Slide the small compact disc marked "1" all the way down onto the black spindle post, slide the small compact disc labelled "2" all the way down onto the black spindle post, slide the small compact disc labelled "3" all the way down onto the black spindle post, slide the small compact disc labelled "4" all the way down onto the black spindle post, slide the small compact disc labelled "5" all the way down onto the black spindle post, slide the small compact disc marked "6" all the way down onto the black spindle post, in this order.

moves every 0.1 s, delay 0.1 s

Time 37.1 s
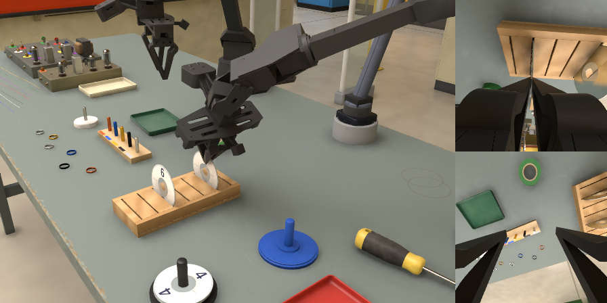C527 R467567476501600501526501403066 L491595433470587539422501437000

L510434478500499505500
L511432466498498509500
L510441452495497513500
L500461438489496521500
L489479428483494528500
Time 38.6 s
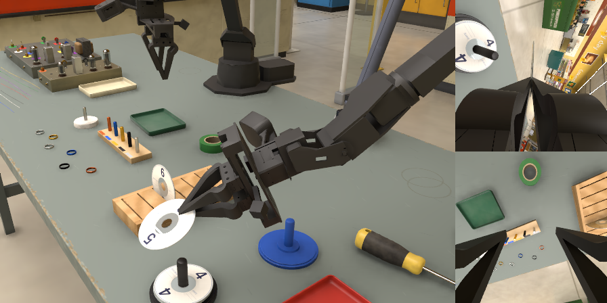C527 R467567476501600501526501403066 L485581376409540495462411476000

L512527501489509508500
L512524502495505502500
L509516501498502499500
L506510501
L503504500500501499500
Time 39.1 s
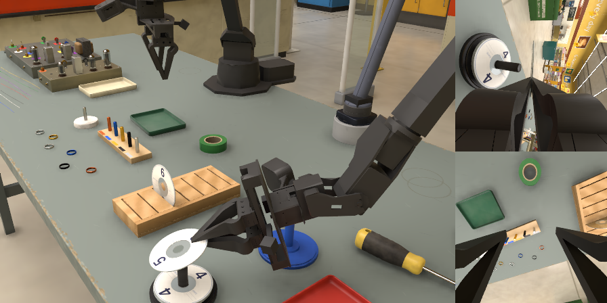C527 R467567476501600501526501403066 L490592376405531500469405495000

L501501500
hold
hold
hold
L497498497500499501500
L494497496500499502500
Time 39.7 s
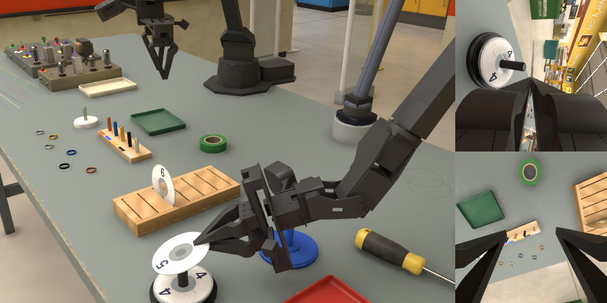C527 R467567476501600501526501403066 L490593376405531501469405496000

L493498496
L494497496500499502500
L498499497500499501500
L501502498500499499500
L503505498
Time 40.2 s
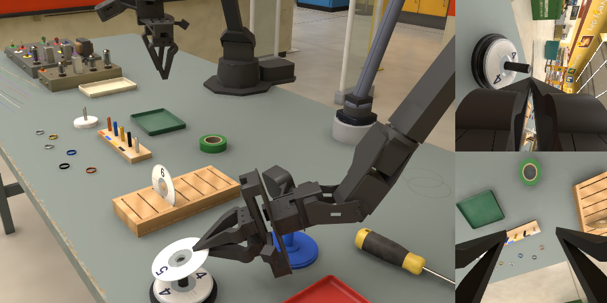C527 R467567476501600501526501403066 L490595375405533500467406496000

L503506498501500498500
L503504499
L501501498
hold
hold
L500499499500499500514
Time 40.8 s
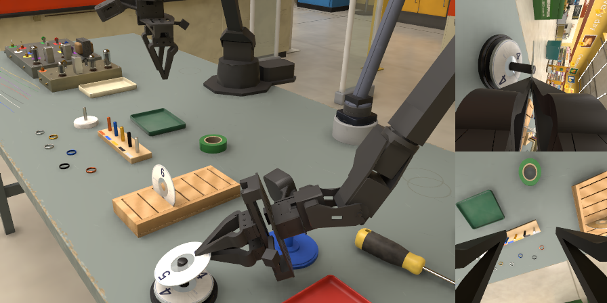C527 R467567476501600501526501403066 L490597375406534501466406496000

L499498499
L496494499500499495500
L494491501500499490500
L495490501500499484500
L500488502499499481500
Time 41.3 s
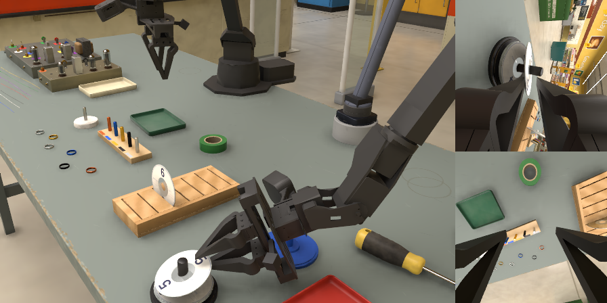C527 R467567476501600501526501403066 L491600375409542500458409495014

L512485504499499485500
L519478506500499490503
L509461508505495495500
L495452510510488494500
L482456520517483488500
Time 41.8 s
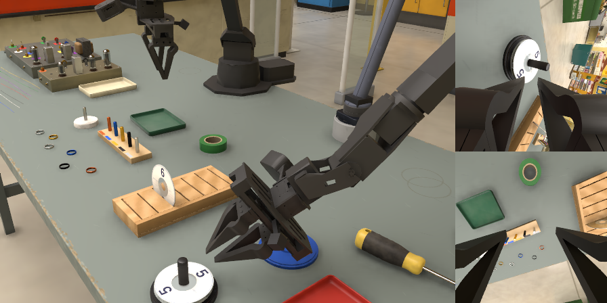C527 R467567476501600501526501403066 L496598376421561498439421491017

L474464534522482483500
L469470549529482479500
L465475561533483478500
L460477570534487477500
L458476573533492479500
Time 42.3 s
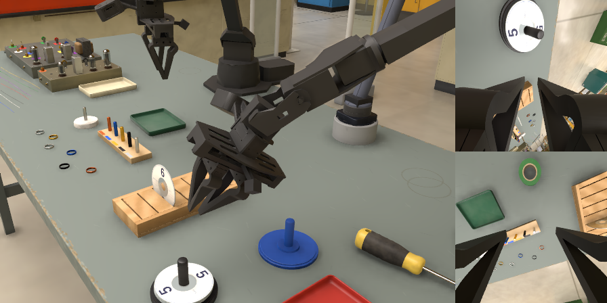C527 R467567476501600501526501403066 L488587389441580502428448454017

L462478571531496481500
L468481564527499484500
L477489551520501488500
L485496537514503492500
L492502523508502496500
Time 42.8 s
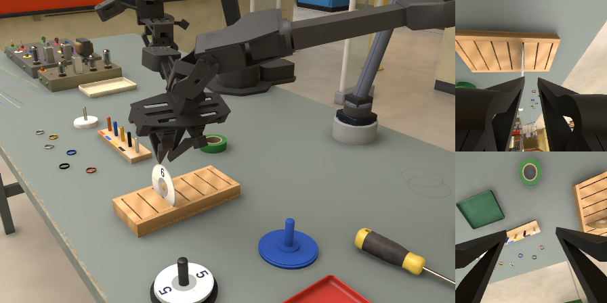C527 R467567476501600501526501403066 L475583415465588532424492436017

L496504512505501498500
L497501505
L497497503
hold
hold
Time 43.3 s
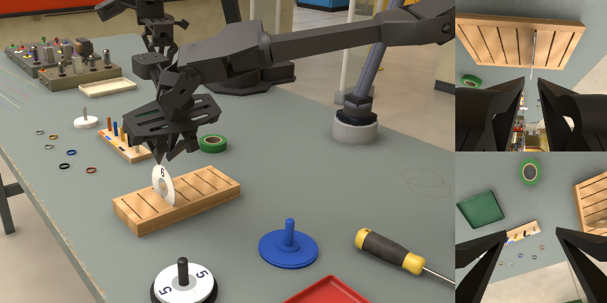C527 R467567476501600501526501403066 L474587420471588538422502437017

L496500501
L495507501501499503500
L495514500
L496516499
L497512499
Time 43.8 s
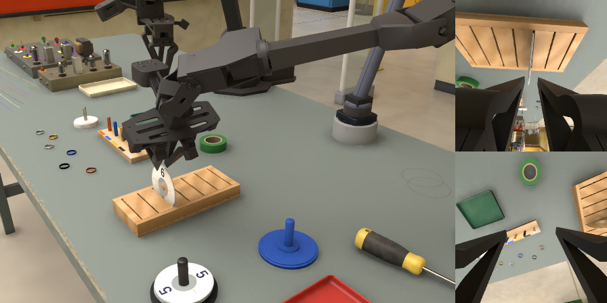C527 R467567476501600501526501403066 L473591420470587538422501437017

L497506499501500501483
L498501499
hold
L498496499
L498493499
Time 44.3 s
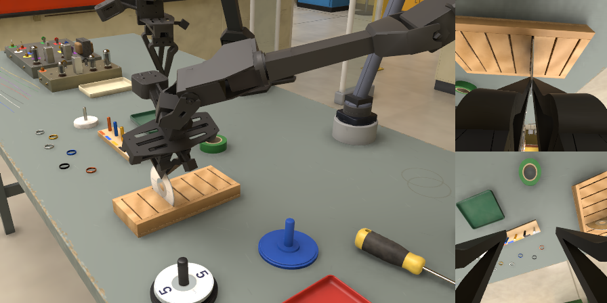C527 R467567476501600501526501403066 L473595420470587539422501437001

L498477498500499504500
L499458495500499505500
L506442487
L513428478500499505500
L516428463497498510500
L517439449492496514500
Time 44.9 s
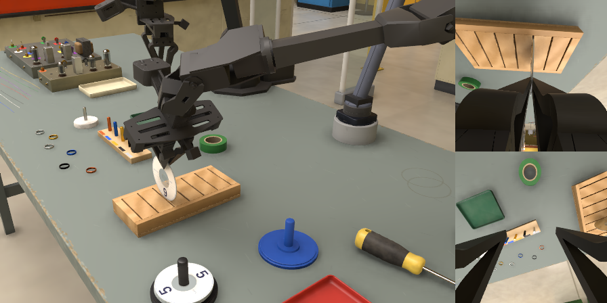C527 R467567476501600501526501403066 L475587418470587538422501437000

L513460437485494522500
L508478432479493529500
L508489433475495532500
L510493437472497533500
L511492444471500533500
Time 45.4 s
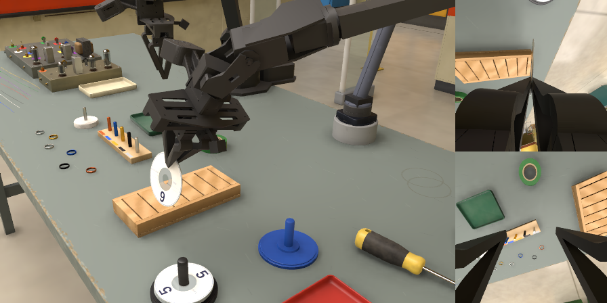C527 R467567476501600501526501403066 L480577394446582518430468436000

L510491451471503532500
L508496462471506530500
L506500471472509529500
L504501483473512528500
L504502491475513527500
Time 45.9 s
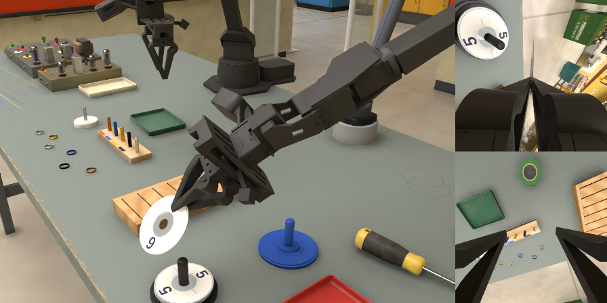C527 R467566476501600501526501403066 L483581376418557494450423461000

L509513501478515523500
L514522509483514517500
L516525510490511510500
L514523508495507503500
L510516503498503500500
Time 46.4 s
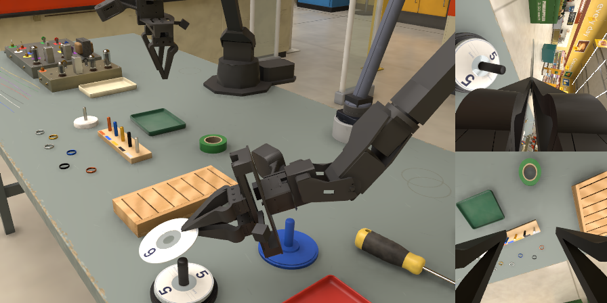C527 R467566476501600501526501403066 L486586374405530497470405492000

L506510500499501499500
L503505499
L502502499500500500500
hold
hold
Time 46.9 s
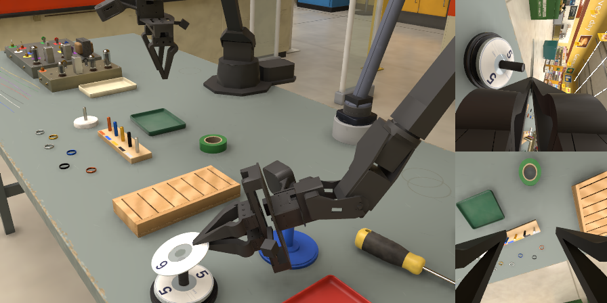C527 R467566476501600501526501403066 L490593376405531501469405495000

hold
L497497499
L495496499500500502500
L494497499
L494498499500500501500
L498500500500500500500
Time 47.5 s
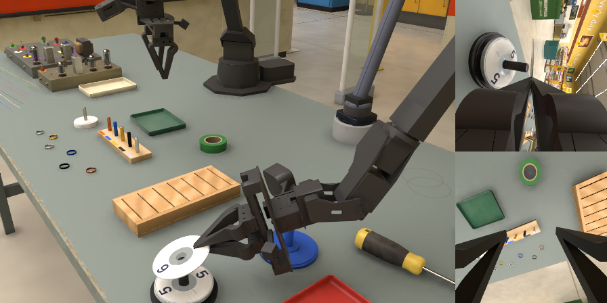C527 R467566476501600501526501403066 L490595376405532501468405495000

L502503500500500499500
L503505500500500499500
L504506500
L503504500500500499500
L501501500
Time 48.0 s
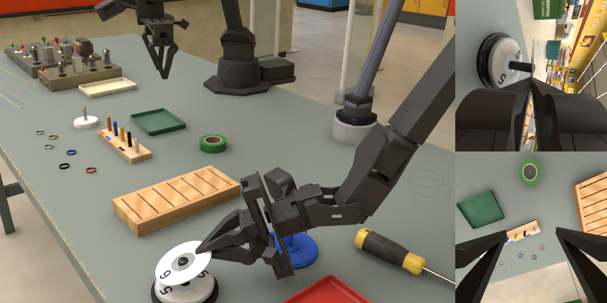C527 R467566476501600501526501403066 L491597376406534501466406496000

hold
hold
L500500500501500500514
L500499500501500499500
L497496500500499495500
L494491499500499490500
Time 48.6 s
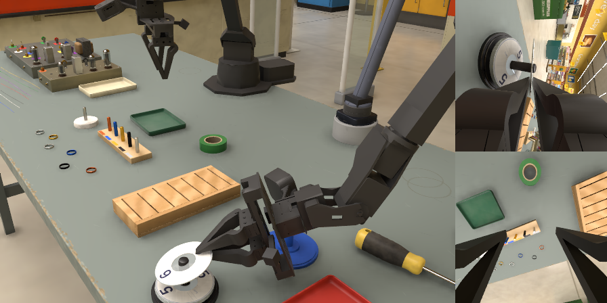C527 R467566476501600501526501403066 L491597376406534501466406495009

L494489500499499484500
L498486501499498481500
L512487505499499484500
L524483508499500491526
L526466507
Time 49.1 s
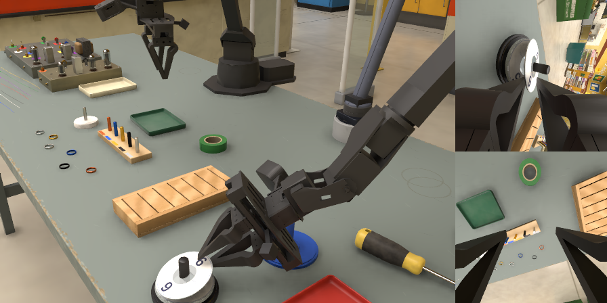C527 R467566476501600501526501403066 L493601376418558499443418495014

L525452504499499502500
L521440501499498504500
L518439501498498505500
L516448501498498505500
L512460501498499504500
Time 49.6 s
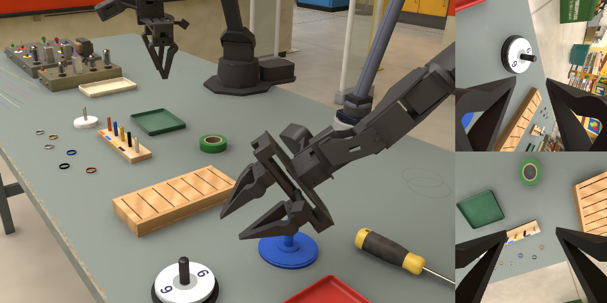C527 R467566476501600501526501403066 L502586377419559497441419494040

L509472502
L505480502
L503485502
L502487501500500503500
hold
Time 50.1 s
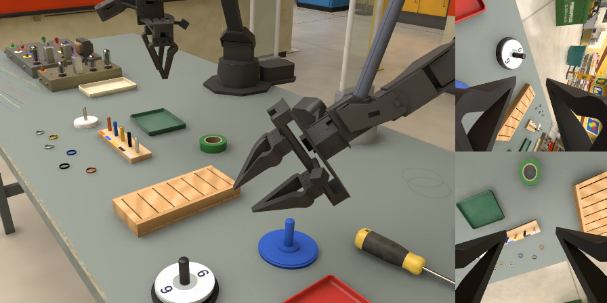C527 R467566476501600501526501403066 L506577377418558494443418495040

hold
hold
hold
hold
hold
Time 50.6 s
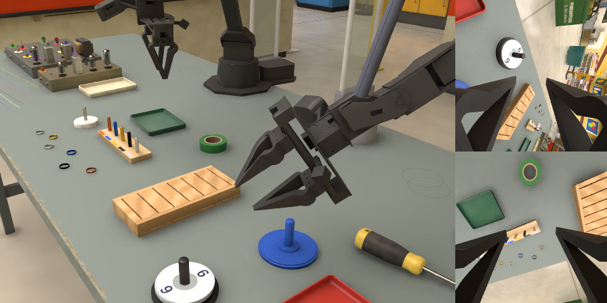C527 R467566476501600501526501403066 L506577377418557494443418495040

hold
hold
hold
hold
hold
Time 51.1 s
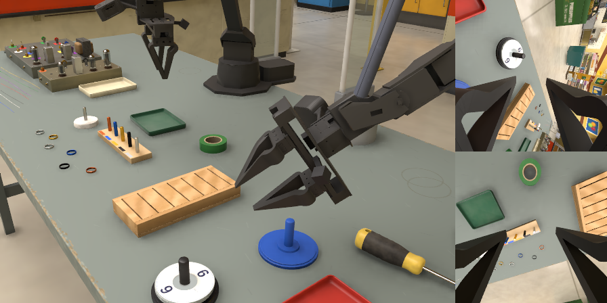C527 R467566476501600501526501403066 L506577377418557494443418495040

done
